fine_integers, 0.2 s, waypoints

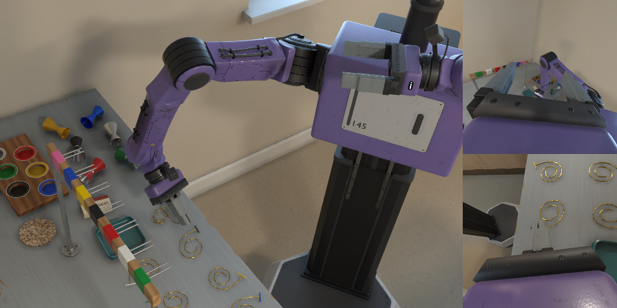R 321 -407 43, 24 66 -71, 94 -34 1, 2. L 301 -98 611, 19 -98 -7, -98 -18 -1, 94. Camera 1239 -8 1236, -69 -22 -69, -36 93 7
32060,-40748,4317,-20942,-14786,-8658,166,30136,-9835,61111,13962,-11710,13159,9400

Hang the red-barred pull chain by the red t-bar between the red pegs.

32209,-40283,6251,-20885,-14702,-8658,0,30129,-9866,61092,13974,-11707,13151,9400
